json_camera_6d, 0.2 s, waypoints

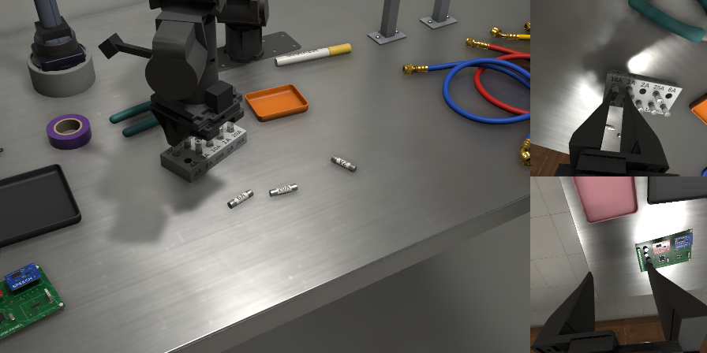R -395 78 648, -2 72 69, 84 -36 40, 75. L -120 -57 906, 0 74 67, 63 -52 58, 19. Camera 610, 1 -75 -66
{"right": {"position": [-0.395, 0.078, 0.648], "rotation": [-0.537, -0.589, 0.603, 0.843, -0.362, 0.398], "gripper": 0.075}, "left": {"position": [-0.120, -0.057, 0.906], "rotation": [-0.779, -0.420, 0.465, 0.626, -0.519, 0.581], "gripper": 0.019}}

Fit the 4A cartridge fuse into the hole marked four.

{"right": {"position": [-0.395, 0.078, 0.648], "rotation": [-0.538, -0.589, 0.603, 0.843, -0.362, 0.398], "gripper": 0.075}, "left": {"position": [-0.106, -0.066, 0.902], "rotation": [-0.782, -0.415, 0.465, 0.624, -0.515, 0.588], "gripper": 0.019}}
